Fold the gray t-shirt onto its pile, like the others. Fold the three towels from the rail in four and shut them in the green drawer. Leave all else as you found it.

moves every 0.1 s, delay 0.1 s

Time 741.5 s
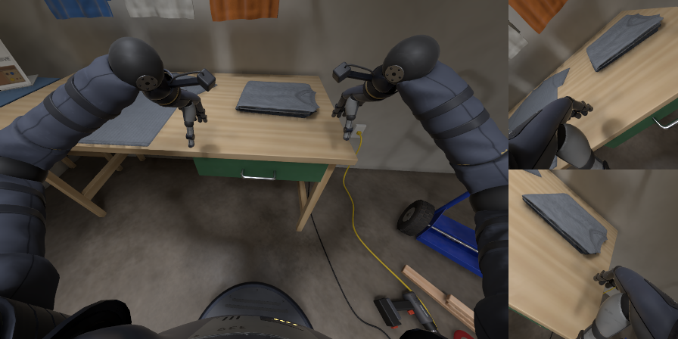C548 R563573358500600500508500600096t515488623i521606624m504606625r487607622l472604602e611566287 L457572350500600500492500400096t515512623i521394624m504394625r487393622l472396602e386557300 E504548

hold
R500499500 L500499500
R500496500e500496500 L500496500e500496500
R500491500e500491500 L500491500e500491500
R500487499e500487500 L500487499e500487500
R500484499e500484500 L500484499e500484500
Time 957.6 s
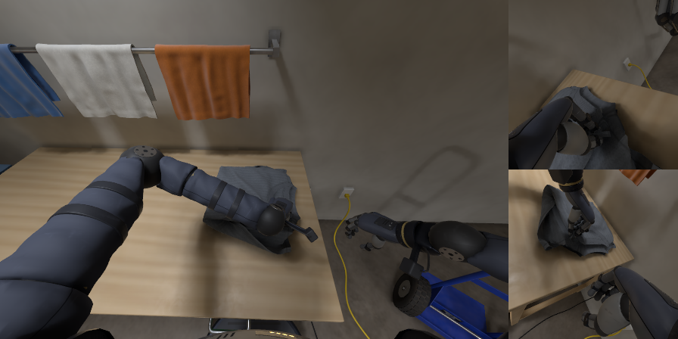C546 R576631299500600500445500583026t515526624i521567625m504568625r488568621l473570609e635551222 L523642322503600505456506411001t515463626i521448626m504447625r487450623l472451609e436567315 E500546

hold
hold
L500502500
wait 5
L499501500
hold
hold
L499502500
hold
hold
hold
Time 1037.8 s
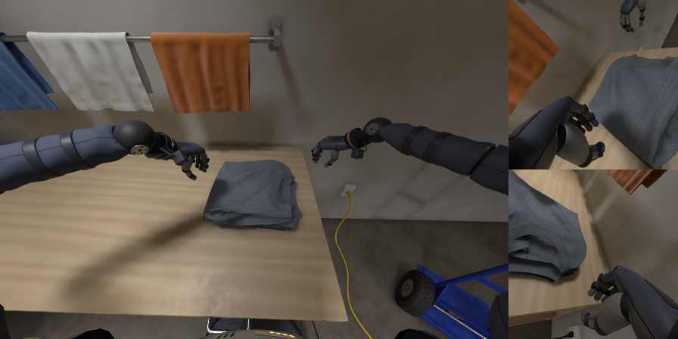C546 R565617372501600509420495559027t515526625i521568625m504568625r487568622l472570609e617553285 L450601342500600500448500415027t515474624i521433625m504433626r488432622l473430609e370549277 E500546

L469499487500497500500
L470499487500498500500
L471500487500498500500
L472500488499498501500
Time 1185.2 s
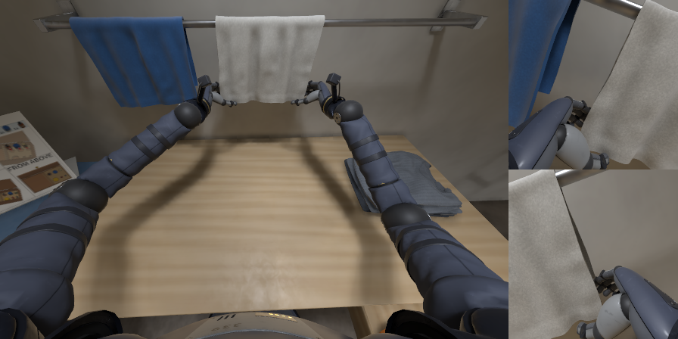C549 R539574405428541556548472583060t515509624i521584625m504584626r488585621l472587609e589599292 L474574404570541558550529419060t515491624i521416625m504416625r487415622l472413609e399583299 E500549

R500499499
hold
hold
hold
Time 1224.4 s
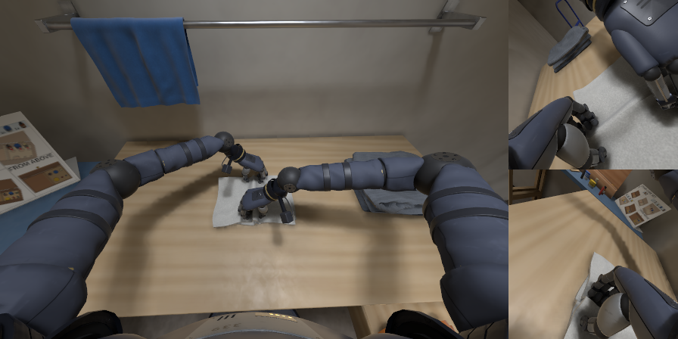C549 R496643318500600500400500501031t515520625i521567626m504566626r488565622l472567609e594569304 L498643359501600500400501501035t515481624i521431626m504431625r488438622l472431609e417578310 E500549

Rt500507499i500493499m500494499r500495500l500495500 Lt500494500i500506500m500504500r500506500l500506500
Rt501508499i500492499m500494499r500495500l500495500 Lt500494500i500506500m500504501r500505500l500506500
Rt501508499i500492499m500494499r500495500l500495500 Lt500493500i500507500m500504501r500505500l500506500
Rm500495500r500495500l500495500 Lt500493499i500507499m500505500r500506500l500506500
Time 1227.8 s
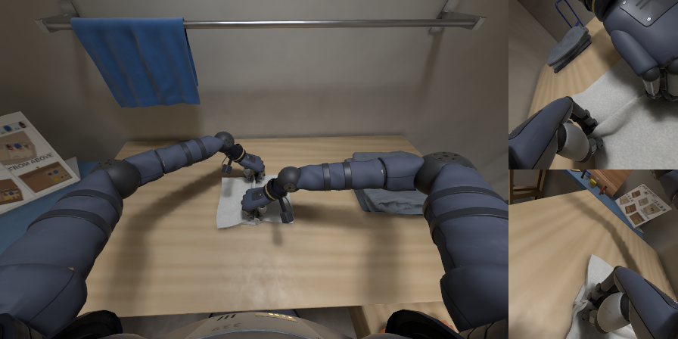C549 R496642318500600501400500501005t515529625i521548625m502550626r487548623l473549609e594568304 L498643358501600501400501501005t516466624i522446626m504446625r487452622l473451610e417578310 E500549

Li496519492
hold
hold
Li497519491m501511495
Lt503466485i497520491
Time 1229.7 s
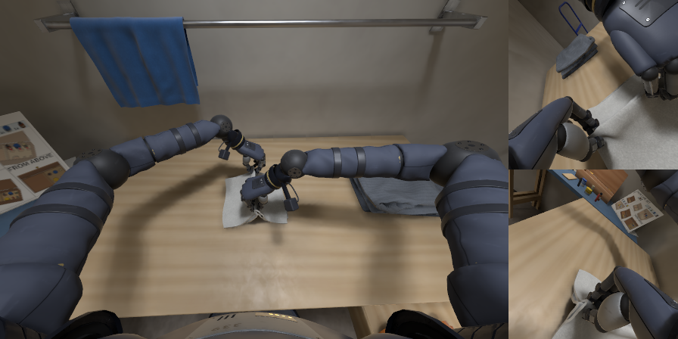C549 R497626318500600500400500501005t515530625i521549625m501550626r487549623l473549609e596561303 L498626358501600500400501501005t517466625i523447626m506446626r487452622l473451610e414571310 E500549

R500479500 L500479500
R500479500 L500479500
R500479500 L500478500
R500478500 L500478500
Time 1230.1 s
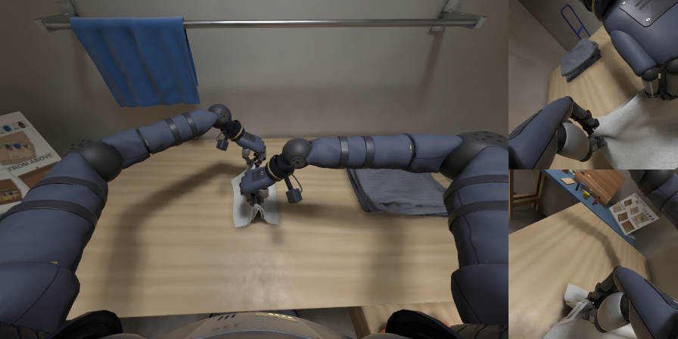C549 R497617318500600500400500501005t515530625i521549625m501550626r487549623l473549609e597555303 L497617358501600500400501501005t517466625i523447626m506446626r487452622l473451610e413565311 E500549

R500478500 L500478500
R499478499 L500478500
R499478499 L500478500
R500478500 L500478500
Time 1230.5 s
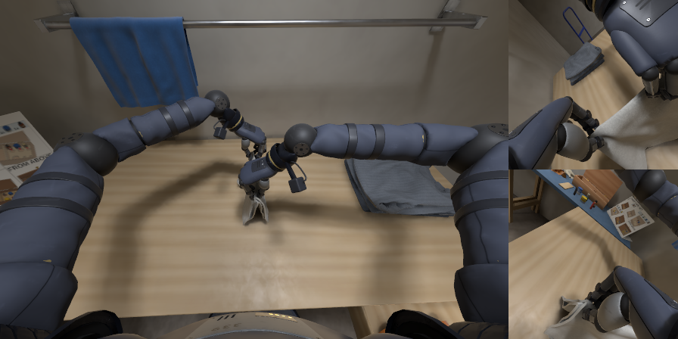C549 R496607318500600500400500501005t515530625i521549625m501550626r487549623l473549609e598551303 L497607358501600500400501501005t517466625i523446626m506446626r487452622l473451610e412561311 E500549

R500478500e500486499 L500478500
R500479500 L501479500e502486502
R499480500 L500480500
R499480500 L498479501
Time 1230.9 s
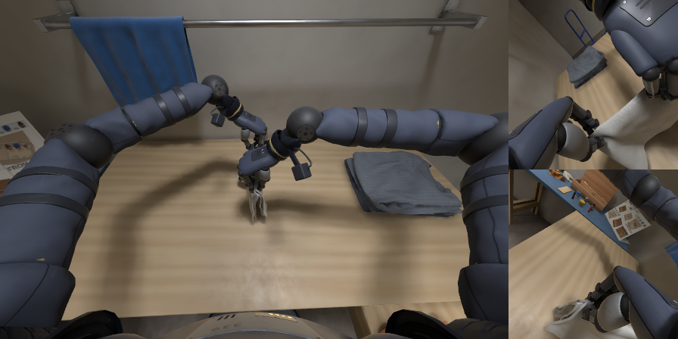C549 R497598318500600500400500501005t515530625i521549625m501550626r487549623l473549609e598546303 L498598358501600500400501501005t517466625i523447626m506446626r487452622l473451610e412556312 E500549

R498480501500501500500 L497480501500500501500
R497481501 L497481501
R497482500 L497482501
R497482500 L496482501t502465484
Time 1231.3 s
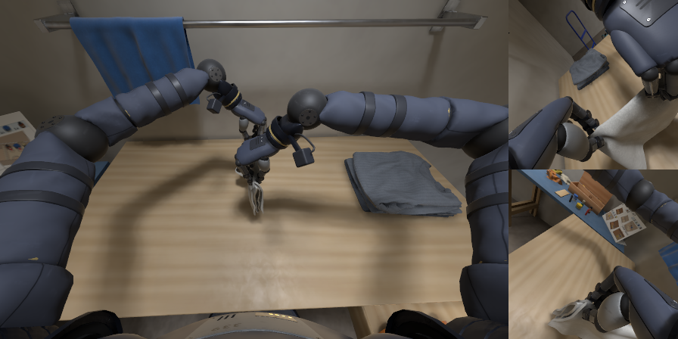C549 R496589318500600500400500501005t515530625i521549625m501550626r487549623l473549609e597542303 L496589359500600500400500501005t517466625i523447626m506446626r487452622l473451610e412552312 E500549

R496483501 L496484501
R497485501 L496485502
R497486501 L496485502
R497486500 L496486502e501489500
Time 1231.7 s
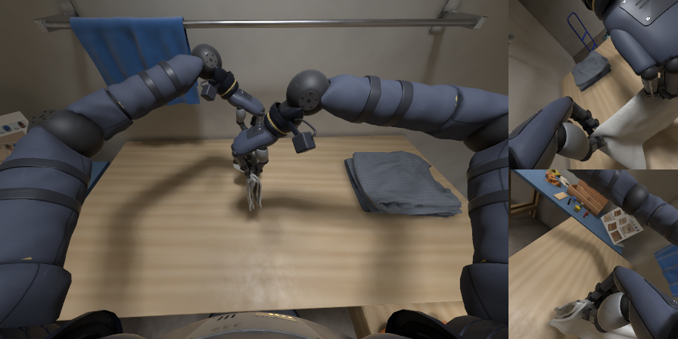C549 R494582319500600500400500502005t515530625i521549625m501550626r487549623l473549609e596539303 L495582359500600500400500501005t517466625i523446626m506446626r487452622l473451610e412549312 E500549

R497487500e496490500 L496487501m499512494
R497488500 L497488501
R498493500 L498493501
hold
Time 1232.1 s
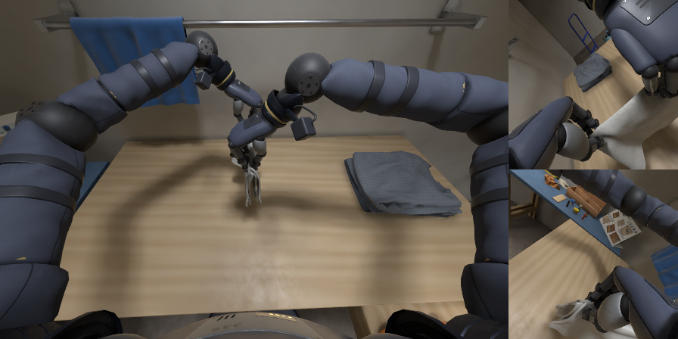C549 R493577319500600500400500501005t515530625i521549625m501550626r487549623l473549609e594535303 L493577360500600500400500501005t517466625i523446626m503447626r487452622l473451610e412545312 E500549

Li496521491
L500500500
hold
hold
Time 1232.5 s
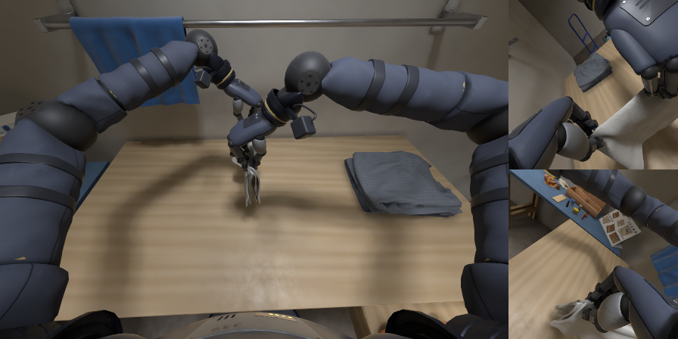C549 R493577319500600500400500501005t515530625i521548625m501550626r487549623l473549609e594535303 L493577360500600500400500501005t516466625i520446626m503447626r487452622l473451610e412545311 E500549

Lt503464484
hold
hold
Li499522490m502512495
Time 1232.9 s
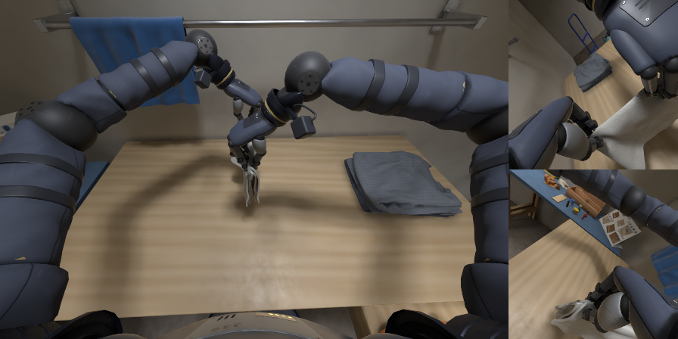C549 R493577319500600500400500501005t515530625i521548625m501550626r487549623l473549609e594535303 L493577360500600500400500501004t516466625i520446627m503447626r487452622l473451610e412545311 E500549

Li499523490
B500500499
B500500494
Lt503463483 B500500486
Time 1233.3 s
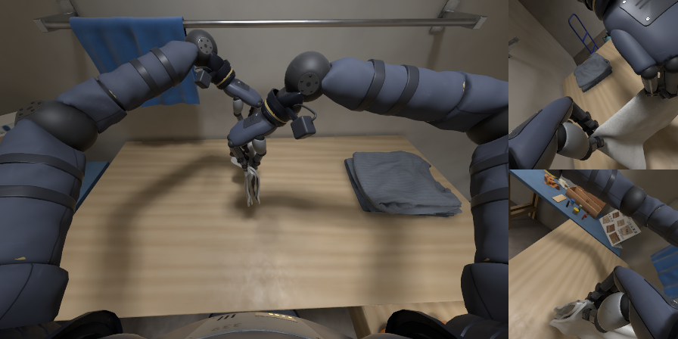C549 R493577319500600500400500501005t515530625i521548625m501550626r487549623l473549609e594535303 L493577360500600500400500501005t517466625i521447627m505447626r487452622l473451610e412545311 E500549

B500500478
L502500500500500501500m500512494 B500500471
B500500465
B500500459
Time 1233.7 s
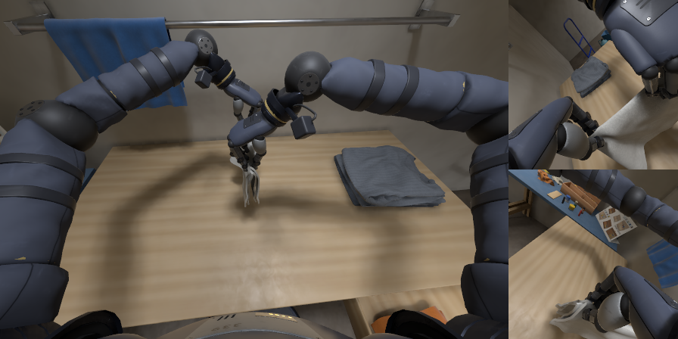C549 R493577319500600500400500501005t515530625i521548625m501550626r487549623l473549609e593535305 L493577360500600500400500501004t517466625i521447627m504447626r487452622l473451610e411545310 E500549

R501500499 B500500454
L501499500m501512494 B500500448
B500500442
B500500437
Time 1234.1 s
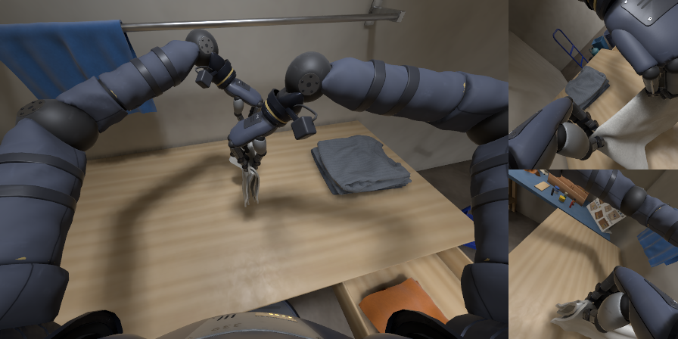C549 R493577319500600500400500501005t514530625i521548625m501551627r487549623l473549609e592535305 L494577360499600500400499501004t517466625i521446627m503448626r487452622l473451610e411544310 E500549

B500500433
R501499499 L501500499 B500500429
R501499499500501500500 B500500426
B500500423
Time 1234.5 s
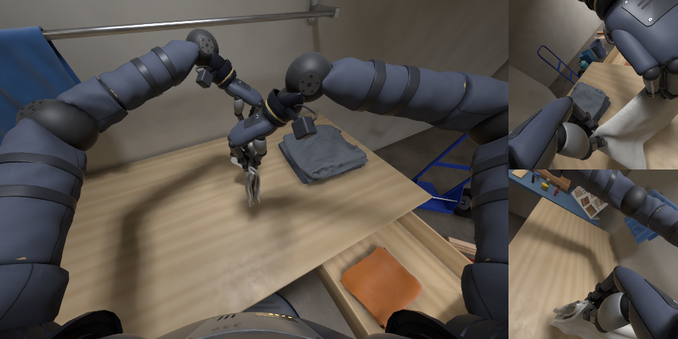C549 R493577319500600500400500501005t513530625i521548625m501551627r487549623l473549609e592535306 L494577360499600500400499501004t518466625i521446627m502449626r487452622l473451610e410544309 E500549

B500500420
B500500418
B500500417
B500500416
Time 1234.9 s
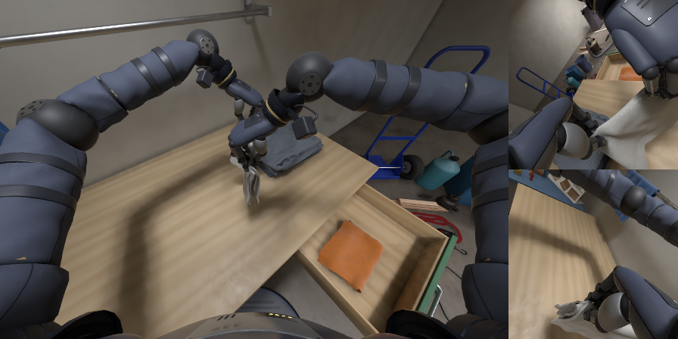C549 R493577319500600500400500502005t512530625i521548625m501551627r487549623l473549609e592535306 L494577360499600500400499501003t520466625i521446627m502449626r487452622l473451610e410544309 E500549

B500500415
B500500416
B500500417
B500500419
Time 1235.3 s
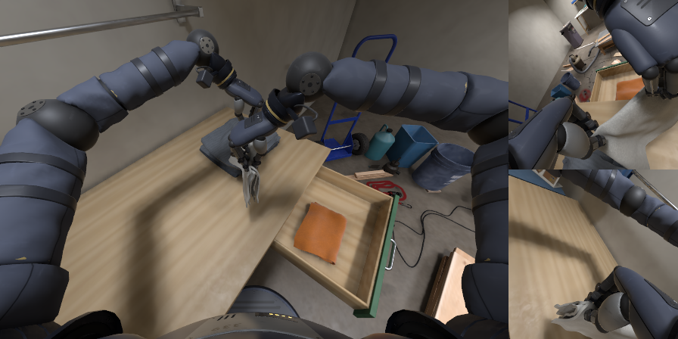C549 R493577319500600500400500502004t511530625i521548625m501551627r487549623l473549609e591535306 L494577360499600500400499501003t521466625i521446627m502450626r487452622l473451610e410544309 E500549

B500500421
B500500424
Lt498463483 B500500427
Lm502510495 B500500431
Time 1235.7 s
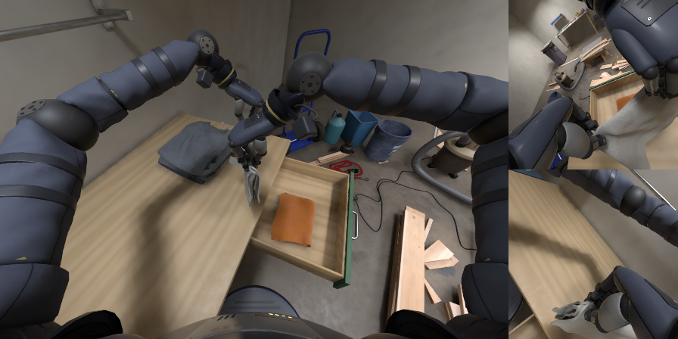C549 R493577319500600500400500502004t511530625i521548625m501551627r487550623l473549609e592535306 L494577360499600500400499501002t522465625i521446627m503450625r487452622l473451610e410544309 E500549

B500500435
B500500440
L499500500i498524489 B500500445
R499500500 B500500451
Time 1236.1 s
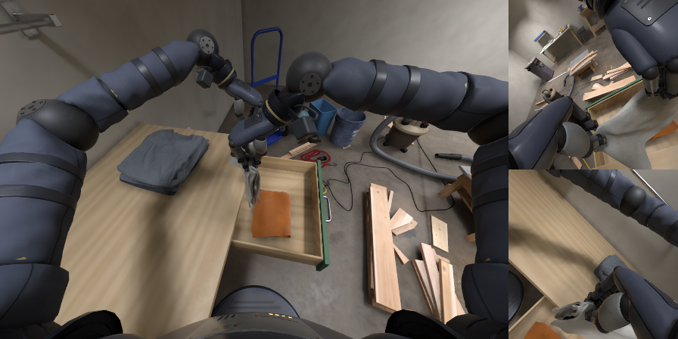C549 R493577319500600500400500502004t510530625i521548625m501551627r487550623l473549609e592535305 L494577360499600500400499501002t523465625i521446627m502451625r487452622l473451610e411544310 E500549

B500500457
B500500463
Rt509538484 B500500469
L499499500 B500500476
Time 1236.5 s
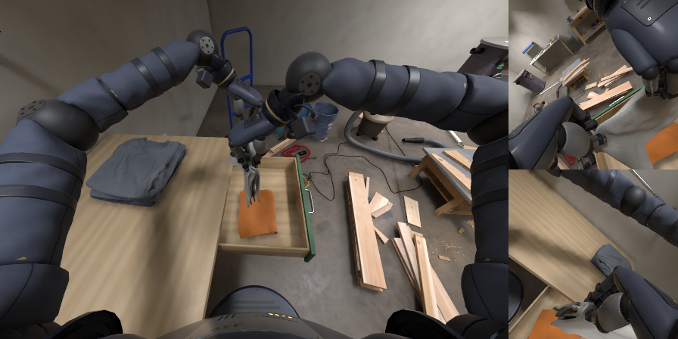C549 R493577319500600500400500502004t510530625i521548625m501551627r487550623l473549609e593535304 L494577360499600500400499501001t523464625i521445627m502452625r487452622l473451610e412544311 E500549

B500500482
R498499499 L498500500 B500500489
L498500500
R499500500
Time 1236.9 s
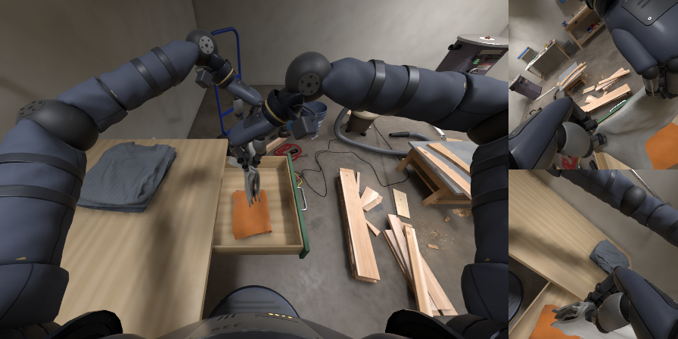C549 R493577319500600500400500502004t509530625i521548625m501551627r487550623l473549609e594535303 L493577360499600500400499501001t523464625i520445627m502452625r487452622l473451610e412544311 E500549

Rr502493496
hold
R501499500500500500500
Rr501495497
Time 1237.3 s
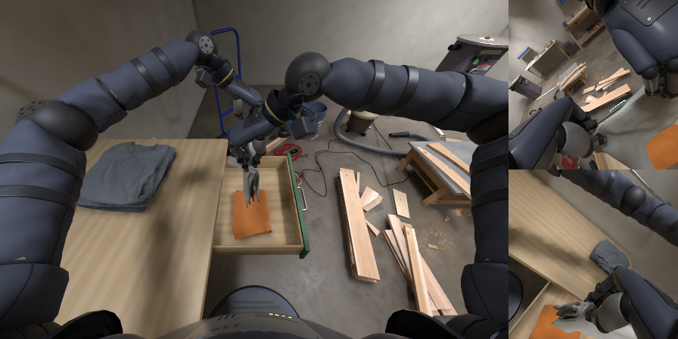C549 R493577319500600500400500502004t510530625i521548625m501551627r488549622l473549609e594535303 L493577360499600500400499501001t523464625i520445627m502452625r487453622l473451610e413544312 E500549

R500500499
hold
Rr501496498
hold
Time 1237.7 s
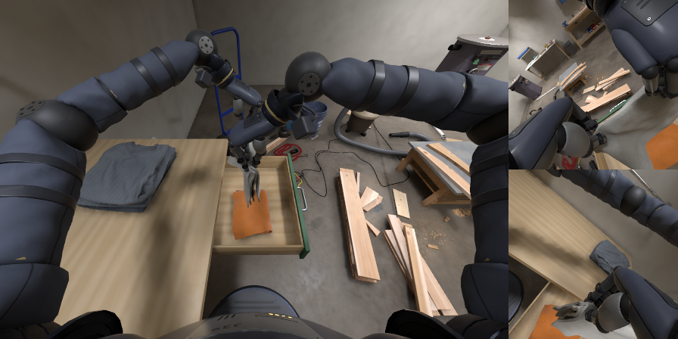C549 R493577319500600500400500502004t510530625i521548625m501551627r488549622l473549609e594535303 L493577360499600500400499501001t523464625i520445627m502452625r487453622l473451610e413544312 E500549

hold
hold
R500505500 L500505500
R500510499 L500510499
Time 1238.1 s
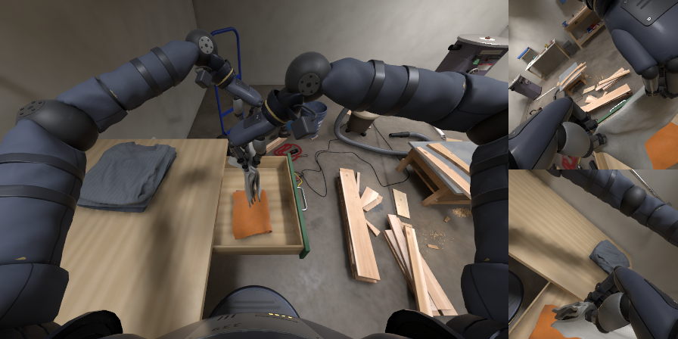C549 R493577319500600500400500502004t510530625i521548625m501551627r488549622l473549609e594535303 L493577360499600500400499501001t523464625i520445627m502452625r487453622l473451610e413544312 E500549

R499512499 L499512500
R499512500 L499512500
R499513500 L499513500
R499513499 L498513499
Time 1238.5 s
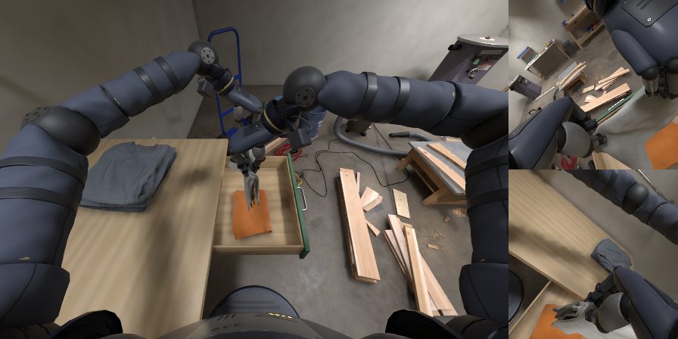C549 R493582319500600500400500502004t510530625i521548625m501551627r488549622l473549609e594538304 L493582360499600500400499501001t523464625i520445627m502452625r487453622l473451610e412547311 E500549

R498513499 L498514499
R498514499 L498514500
R497515499 L497514500
R497515499 L497515500500501500500
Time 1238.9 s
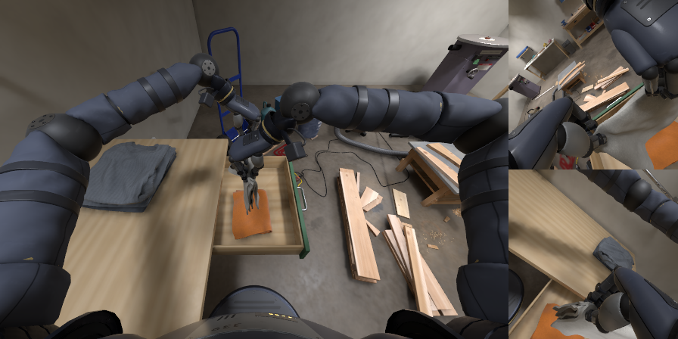C549 R492589319500600500400500502004t510530625i521548625m501551627r488549622l473549609e594541305 L492588360499600500400499501001t523464625i520445627m502452625r487453622l473451610e411551311 E500549

R497515499e497503502 L497516500
R496515500 L497515500
R495515500500501500500 L496515499
R495516499 L496515499e496506498
